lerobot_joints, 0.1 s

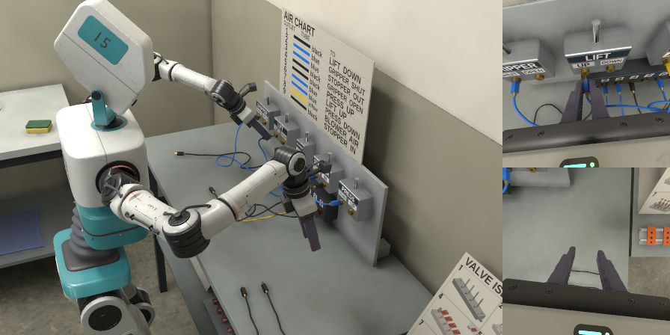R joints 135 74 -120 96 -84 89 27, 479 -465 1078, 27 -4 -96, -14 -99 0, 45. L joints 107 38 -104 98 -114 67 69, 637 177 1034, 63 2 -77, 3 -100 0, 14. Torso joints 365. Base. Camera -124 -1472 2010, 34 78 -52, 92 -39 1
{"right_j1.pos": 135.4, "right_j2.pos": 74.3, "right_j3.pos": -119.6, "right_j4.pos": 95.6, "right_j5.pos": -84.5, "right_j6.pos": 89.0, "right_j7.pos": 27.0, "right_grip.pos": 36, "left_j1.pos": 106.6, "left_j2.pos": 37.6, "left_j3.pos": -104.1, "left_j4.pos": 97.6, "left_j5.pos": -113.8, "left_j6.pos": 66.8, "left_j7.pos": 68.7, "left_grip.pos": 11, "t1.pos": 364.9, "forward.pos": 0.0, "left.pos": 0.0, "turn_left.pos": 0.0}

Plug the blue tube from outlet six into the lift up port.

{"right_j1.pos": 135.4, "right_j2.pos": 74.3, "right_j3.pos": -119.6, "right_j4.pos": 95.6, "right_j5.pos": -84.5, "right_j6.pos": 89.0, "right_j7.pos": 27.0, "right_grip.pos": 36, "left_j1.pos": 106.6, "left_j2.pos": 37.6, "left_j3.pos": -104.2, "left_j4.pos": 97.5, "left_j5.pos": -113.8, "left_j6.pos": 66.8, "left_j7.pos": 68.5, "left_grip.pos": 0, "t1.pos": 364.9, "forward.pos": 0.0, "left.pos": 0.0, "turn_left.pos": 0.0}
